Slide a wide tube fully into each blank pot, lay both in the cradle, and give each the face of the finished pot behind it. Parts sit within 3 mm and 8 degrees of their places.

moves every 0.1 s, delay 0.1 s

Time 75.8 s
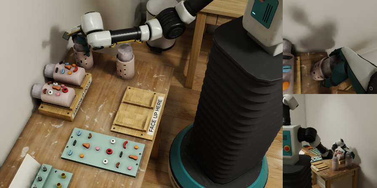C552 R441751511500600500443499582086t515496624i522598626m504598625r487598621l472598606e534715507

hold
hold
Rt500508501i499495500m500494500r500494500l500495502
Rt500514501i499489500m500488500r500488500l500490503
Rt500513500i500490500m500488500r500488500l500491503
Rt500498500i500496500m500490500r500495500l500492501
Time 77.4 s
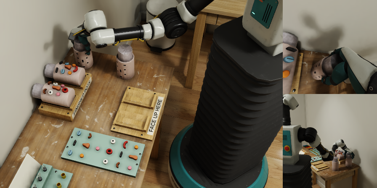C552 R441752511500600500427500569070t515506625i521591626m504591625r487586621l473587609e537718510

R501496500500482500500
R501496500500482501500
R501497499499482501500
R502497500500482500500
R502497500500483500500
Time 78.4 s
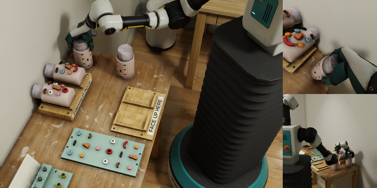C552 R441752511500600500401500510070t515506625i521591626m504591625r487586621l473587609e542720527

R502497500499482500500
R501496499499482501500
R501496500500482501500
R501497500500482500500
R501497500500484500500
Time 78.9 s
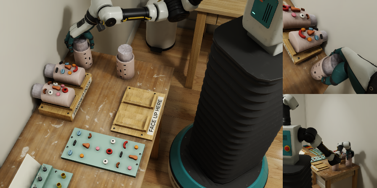C552 R441752511500600500403500477070t515506625i521591626m504591625r487586621l473587609e542718535

R501499500500490500500
R502501499t500517499i499490500m500493499
R502500499t500506500i500497500m500498500
Rt500499500i500501500m500501500r500501500l500501500
Rt500497500i500503500m500503500r500504500l500502500
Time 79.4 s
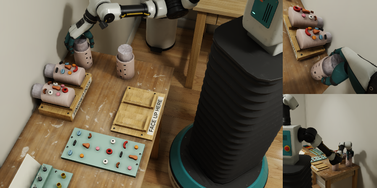C552 R441752511500600500406500466071t515505625i521591626m504591625r487586621l473587609e541716537

Rt500496500i500505500m500505500r500506500l501503500
Rt500491500i500507500m500507500r500512500l500509497
Rt500493500i500504500m500505500l500509497
Rm500502500l499507497
R502497500t500498500i500502500m500502500r500503500l499506497
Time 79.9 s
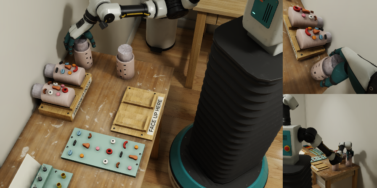C552 R441752511500600500406500466088t515495625i521598626m504599625r487598622l473596606e541716537

R502489500r500502500
R501481500
R501476500
R501473499
R503466498501501500500
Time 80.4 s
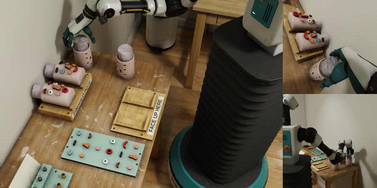C552 R441745512500600500406500466092t515493625i521601626m504600625r487600622l473598605e540715539

R505459496503502500500t500498500i500502500m500502500r500502500l499503498
R510466491507505499500
R515479486511509499500r500502500
R519488483513512499500
R520492482515513498500
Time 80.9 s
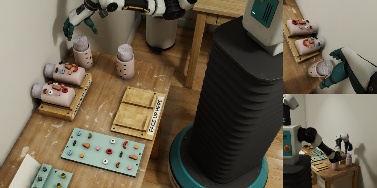C552 R445731508501599512403504475095t515492624i521603625m504602625r487603622l472598605e537714533

R521495481516513498500
R521496481516513498500
R522500482516513498500
R521503482516513498500
R521506482516512498500
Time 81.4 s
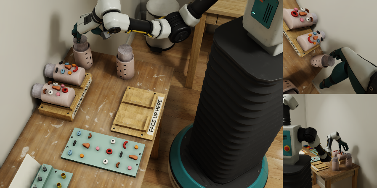C552 R456729500510593537401511501096t515492624i521602625m504602625r487603622l472598605e540720507

R521506482516512498500
R521507482516513498500
R520508483515513499500
R520512483515512499500
R519514484515512498500
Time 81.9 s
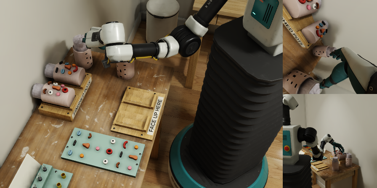C552 R467733491524579557404509527096t515492624i521602625m504602625r487603622l472598605e546720487

R512509490510507499500
hold
hold
hold
hold
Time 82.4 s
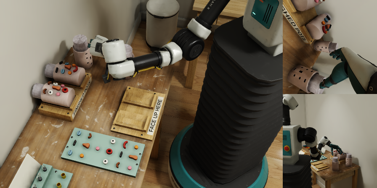C552 R471737488530572563407507536096t515492624i521602625m504602625r487603622l472598605e548719481

R509506492506506499500
R517515486512511499500
R520521486514511499500
R518523492512510499500
R514521499507507499500
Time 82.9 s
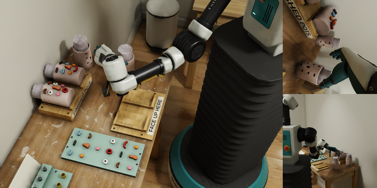C552 R477743484540561569413502549096t515492624i521602625m504602625r487603622l472598605e549717477

R510517504
R506510504501501500500
hold
hold
hold
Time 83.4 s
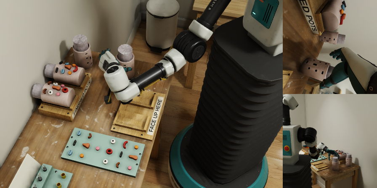C552 R480750485543557570415500553096t515492624i521602625m504602625r487603622l472598605e549717477

R504502504t500501500i500499500m500499500r500499500
R507506509
R511511516
R513514520t500502500i500499500r500498500l500501499
R514515520t500507501i500497501m500499500
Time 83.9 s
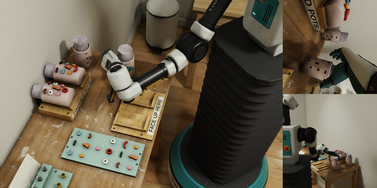C552 R483753490543557570415500553093t515493624i521601625m504601625r487602622l473598606e552720479

R512512517t500501500i500499500m501500500
R508508511i500499500m500498500
R505504506
R503501502m500499500
R502499501
